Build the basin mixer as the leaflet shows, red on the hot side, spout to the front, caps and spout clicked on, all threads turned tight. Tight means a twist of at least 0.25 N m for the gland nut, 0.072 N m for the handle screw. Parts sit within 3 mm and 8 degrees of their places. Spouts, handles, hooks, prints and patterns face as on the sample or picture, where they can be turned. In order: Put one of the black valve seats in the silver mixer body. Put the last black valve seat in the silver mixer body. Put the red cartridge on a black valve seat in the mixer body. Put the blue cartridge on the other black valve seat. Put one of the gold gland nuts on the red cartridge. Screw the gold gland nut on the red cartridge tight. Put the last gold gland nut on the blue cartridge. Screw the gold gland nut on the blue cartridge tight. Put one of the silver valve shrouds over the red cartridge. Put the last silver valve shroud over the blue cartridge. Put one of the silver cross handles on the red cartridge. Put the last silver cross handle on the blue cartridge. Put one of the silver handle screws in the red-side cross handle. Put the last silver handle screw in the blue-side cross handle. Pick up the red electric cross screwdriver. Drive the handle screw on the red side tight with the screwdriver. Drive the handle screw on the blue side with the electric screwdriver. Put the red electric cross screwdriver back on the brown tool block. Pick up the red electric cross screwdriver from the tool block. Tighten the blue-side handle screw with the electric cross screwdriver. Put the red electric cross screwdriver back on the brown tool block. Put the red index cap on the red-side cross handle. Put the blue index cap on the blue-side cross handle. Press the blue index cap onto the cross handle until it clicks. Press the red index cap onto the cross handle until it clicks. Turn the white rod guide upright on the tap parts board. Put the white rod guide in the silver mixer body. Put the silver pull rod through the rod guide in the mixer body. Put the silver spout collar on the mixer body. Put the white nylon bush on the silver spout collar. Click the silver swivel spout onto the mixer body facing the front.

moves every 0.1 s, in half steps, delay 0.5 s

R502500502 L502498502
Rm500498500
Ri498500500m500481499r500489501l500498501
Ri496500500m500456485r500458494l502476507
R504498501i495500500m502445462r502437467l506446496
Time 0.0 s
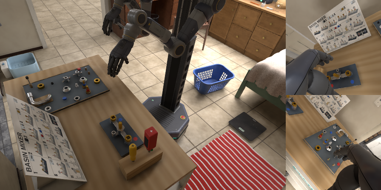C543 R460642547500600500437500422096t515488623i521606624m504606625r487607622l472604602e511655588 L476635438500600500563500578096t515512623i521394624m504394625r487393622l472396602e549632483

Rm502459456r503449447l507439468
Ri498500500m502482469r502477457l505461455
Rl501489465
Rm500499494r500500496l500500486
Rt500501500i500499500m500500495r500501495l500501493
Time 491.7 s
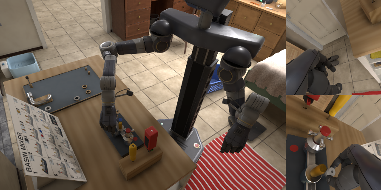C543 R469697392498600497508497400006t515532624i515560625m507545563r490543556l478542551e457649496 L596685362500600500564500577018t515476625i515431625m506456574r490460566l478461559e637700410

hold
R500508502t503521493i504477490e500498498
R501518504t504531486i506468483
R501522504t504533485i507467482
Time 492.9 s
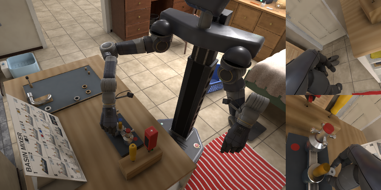C543 R470700392498600496507497400005t515532624i516560625m507545563r490543556l478542551e457650496 L596685362500600500564500577018t515476625i515431625m506456574r490460566l478461559e637700410

Rt500499500i499501500
Rt500498500i499502500
Rt500497500i499503500
Rt501496500i500503500
Rt500495500i499505499m500498503r500498504l501498502
R500498502i499505500m500499504l501498505
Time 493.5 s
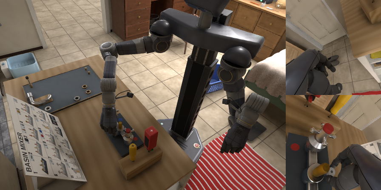C543 R470700392498600497507497400006t515532624i517560625m507545563r490543556l478542551e457650496 L596685362500600500564500577018t515476625i515431625m506456574r490460566l478461559e637700410

Ri499503500m500499509r500498507l500499504
Rm500499507l500499503
Rm500498504r500499504l500500502
Rm499500502
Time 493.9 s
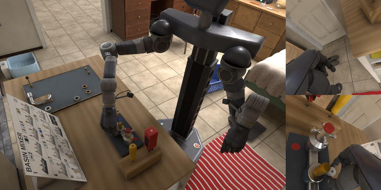C543 R470700392498600497508497400012t515528624i516565625m507545563r490543556l478542551e457650496 L596685362500600500564500577018t515476625i515431625m506456574r490460566l478461559e637700410

Rm499501502r500500502l500500502
Rm500501502
Rm500501502r500500502l500500502
R500496502
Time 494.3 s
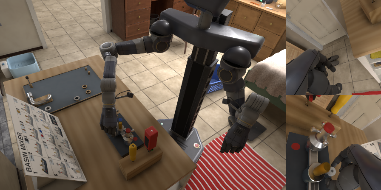C543 R470700392498600497507498400016t515525624i515569625m507543571r490540562l478540556e457650497 L596685362500600500564500577018t515476625i515431625m506456574r490460566l478461559e637700410

R500482502l501500501
R500464502
R500446502e495470497
R502432502e494460499
R502422502e495458495
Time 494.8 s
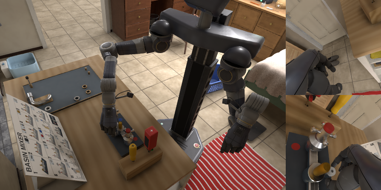C543 R470700392498600497508497400016t515525624i515569625m506543574r490540566l478539559e457650496 L596685362500600500564500577018t515476625i515431625m506456574r490460566l478461559e637700410

R502420502e497464495
R500432502e498466492
R500448502
R500470502
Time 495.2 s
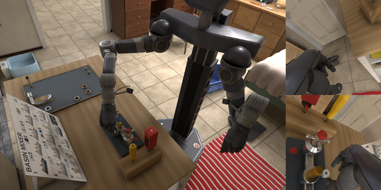C543 R470689392498600497507497400016t515525624i515569625m506543574r490540566l479539559e456644496 L596685362500600500564500577018t515476625i515431625m506456574r490460566l478461559e637700410

hold
hold
hold
hold
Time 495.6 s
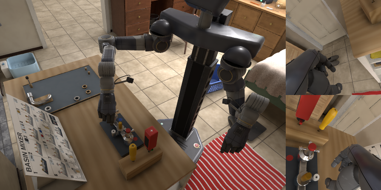C543 R470675392498600497507497400016t515525624i515569625m506543574r490540566l479539559e455636495 L596685362500600500564500577018t515476625i515431625m506456574r490460566l478461559e637700410

B500499501
B497494508
B492484520
B486472535
B482462549
B478454559
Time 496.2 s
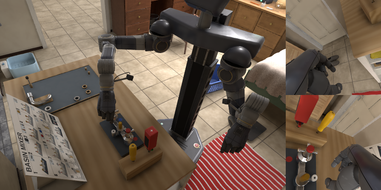C543 R470674392498600497508497400016t515525624i515569625m506543574r490540566l479539559e455636495 L596685362500600500564500577018t515476625i515431625m506456574r490460566l478461559e637700410

B476447566
B474443571
B475443573
B476445571
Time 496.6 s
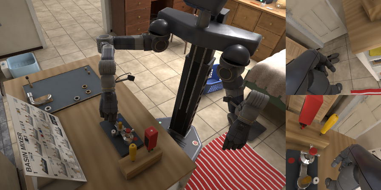C543 R473674391498600498513498401016t515525624i515569625m506543574r490540566l479539559e452636495 L601685368500600500559500581018t515476625i515431625m506456574r490460566l478461559e639700420

B477449565
B479456557
B483465546
B488475533
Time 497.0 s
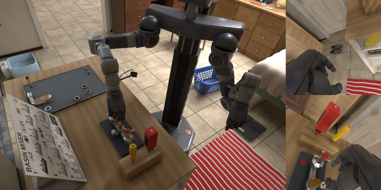C543 R481673394499600497532497405016t515525624i515569625m506543574r490540566l479539559e441636490 L611685397500600500542500591018t515476625i515431625m506456574r490460566l478461559e638700453

B493486518
hold
hold
hold
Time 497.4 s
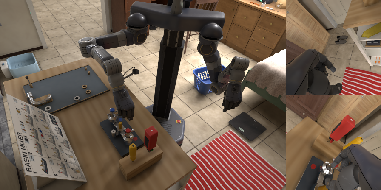C543 R489674397500600497550497414016t515525624i515569625m506543574r490540566l479539559e431636483 L616685425500600500523500597018t515476625i515431625m506456574r490460566l478461559e632700487

hold
hold
hold
hold
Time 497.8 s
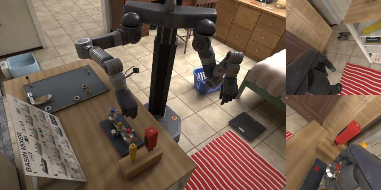C543 R491674398500600497556497417016t515525624i515569625m506543574r490540566l479539559e428636480 L616685435500600500517500599018t515476625i515431625m506456574r490460566l478461559e628700497

hold
hold
hold
R493480506500502500500i500501500
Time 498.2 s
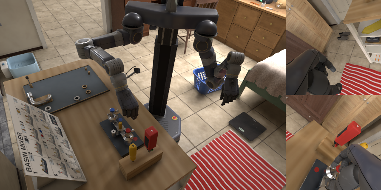C543 R492674398500600497556498417016t515525624i515569625m506543574r490540566l479539559e428636481 L617685435500600500517500599018t515476625i515431625m506456574r490460566l478461559e628700497

R484464512500506500500
R464464522500510500500
R440472534500516500500t500500501e472484547
R420482545500522500500i500499500e462492568
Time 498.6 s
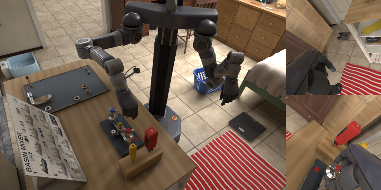C543 R492674398500600497556497417016t515525624i515569625m506543574r490540566l479539559e428636481 L617685435500600500517500599018t515476625i515431625m506456574r490460566l478461559e628700497

R409490551500524500500e462500578
R406494554500526498500e467502583
R406500554502528498500e472502586
R405500552502528500500e478504585
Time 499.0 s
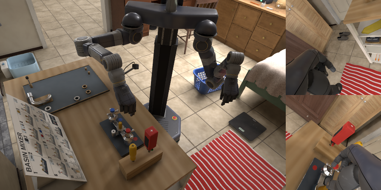C543 R486668401500600497551498414017t515525624i515570625m506544574r490540566l479539559e424633487 L617685435500600500517500599018t515476625i515431625m506456574r490460566l478461559e629700497

R405500552502528502500e485506579
R406500554500530500500e491504580
R408498554500532500500e495502577
R405498552500532500500e500502572
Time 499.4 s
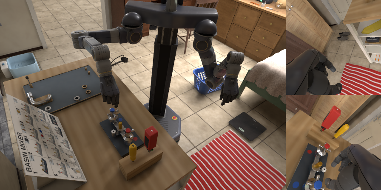C543 R469666411500600496536497407017t515525625i515569625m506544574r490540566l479539559e418633501 L616685435500600500517500599018t515476625i515431625m506456574r490460566l478461559e628700497

R405500552502530500500e503502567
R405500552502532500500e507504566
R407500552500532500500e509502559
R408500554500534500500e510498555
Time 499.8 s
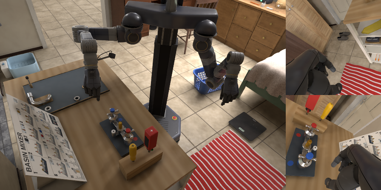C543 R445666423500600497512497401017t515525625i515569625m506544574r490540566l479539559e415634524 L616685435500600500517500599018t515476625i515431625m506456574r490460566l478461559e629700497

R406500554502534500500
R406498554502532502500
R407498552500532502500e512496534
R407500552500534500500e509492531
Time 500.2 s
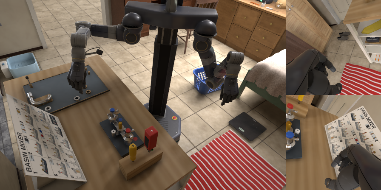C543 R427666433500600498491498400017t515525625i515569625m506544574r490540566l479539559e415635535 L616685435500600500517500599018t515476625i515431625m506456574r490460566l478461559e629700497

R406500554500534500500e510496524
R408498554500532500500e506496519
R407496552500532500500
R405498552502532502500
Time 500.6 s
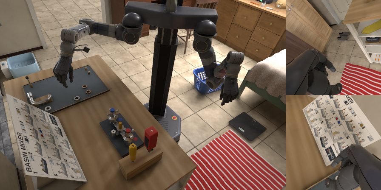C543 R404666446499600499464498407017t515525625i515569625m506544574r490540566l479539559e419635548 L616685435500600500517500599018t515476625i515431625m506456574r490460566l478461559e629700497

R408500554502532500500e500494502
R408498554500530500500e500490498
R407498552500530502500e499492496
R407500552500528502500e495494487
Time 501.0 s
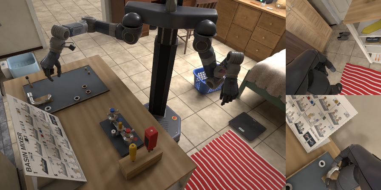C543 R386666456500600499444499417017t515525625i515569625m506544574r490540566l479539559e420634552 L616685435500600500517500599018t515476625i515431625m506456574r490460566l478461559e629700497

R407500552500528500500e494494481
R408502554500528500500e490496472
R409504551500526502500e488496466
R418508547500524502500e490496465
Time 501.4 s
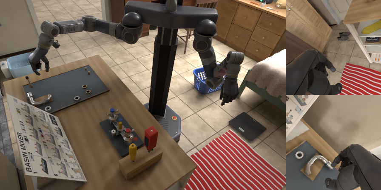C543 R362666469500600499424500435017t515525625i515569625m506544574r490540566l479539559e420633552 L616685435500600500517500599018t515476625i515431625m506456574r490460566l478461559e628700497

R431516540500520502500
R453528527500514502500
R477534515500508502500
R491520506
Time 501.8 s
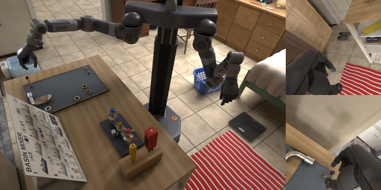C543 R344667479501600499413500450017t515525625i515569625m506544574r490540566l479539559e419632548 L616685435500600500517500599018t515476625i515431625m506456574r490460566l478461559e628700497

hold
R502496502
hold
hold
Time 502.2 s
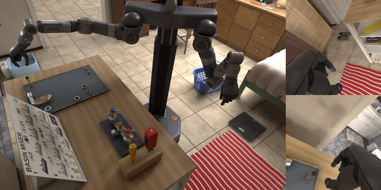C543 R328672488500600500407500464017t515525625i515569625m506544574r490540566l479539559e416634540 L616685435500600500517500599018t515476625i515431625m506456574r490460566l478461559e628700497

hold
R504498501
hold
hold
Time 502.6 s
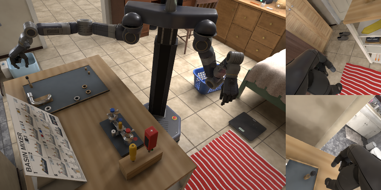C543 R327674488500600500406500465017t515525625i515569625m506544574r490540566l479539559e416634540 L616685435500600500517500599018t515476625i515431625m506456574r490460566l478461559e628700497

hold
R506512492
R511526485
R512540479
R512546479500502500500
R509546486e499516496
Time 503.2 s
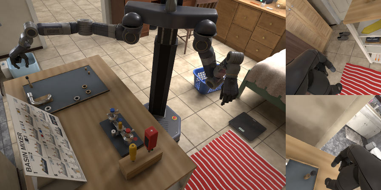C543 R327674488500600500406500465017t515525625i515569625m506544574r490540566l479539559e416634541 L616685435500600500517500599018t515476625i515431625m506456574r490460566l478461559e628700497

R506542492
R504532499500500500500
R504522501
R502508502
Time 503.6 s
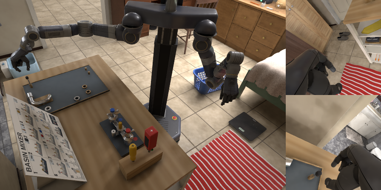C543 R329680485500600500406500465017t515525625i515569625m506544574r490540566l479539559e416637540 L616685435500600500517500599018t515476625i515431625m506456574r490460566l478461559e628700497

hold
hold
Rt500506500i500495500
hold
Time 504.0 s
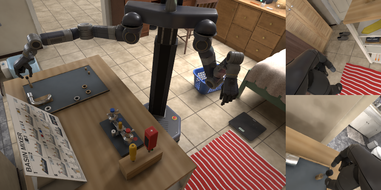C543 R330690483500600500406500465017t515525625i515569625m506544574r490540566l479539559e417642540 L616685435500600500517500599018t515476625i515431625m506456574r490460566l478461559e628700497

Rt500506500i500495500
Rt500506500i500495500
Rt500505500i500495500
Rt500505500i500495500
Rt500502499i500499499
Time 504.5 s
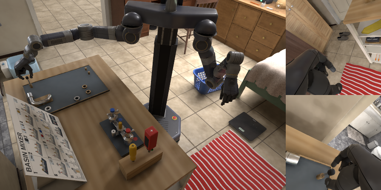C543 R330690483500600500406500465015t515526625i515568625m506544574r490540566l479539559e417642540 L616685435500600500517500599018t515476625i515431625m506456574r490460566l478461559e628700497

Rt501507498i501494498m500500499r500500499
Rt501512496i502489496m500500497r500500497l500500497
Rt501515495i502486496
Rm500500497r500500497
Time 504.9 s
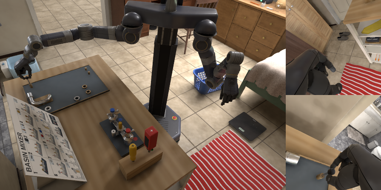C543 R330690483500600500406500465005t515533625i515562626m506544574r490540566l479539559e417642540 L616685435500600500517500599018t515476625i515431625m506456574r490460566l478461559e628700497

Rm500500497r500500497l501501498
Rt502514495m500500497l501501498
Rm500500497r500500497l500501498
hold
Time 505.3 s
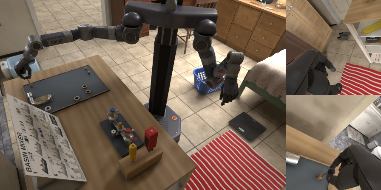C543 R330690483500600500406500465003t515535625i516561625m506544573r491540565l479539559e417642540 L616685435500600500517500599018t515476625i515431625m506456574r490460566l478461559e628700497

R502488502i502486495m500500497r499500497l500500498
R502474502
R504454501m500500497r500501498l500501498
R511434495500498500500
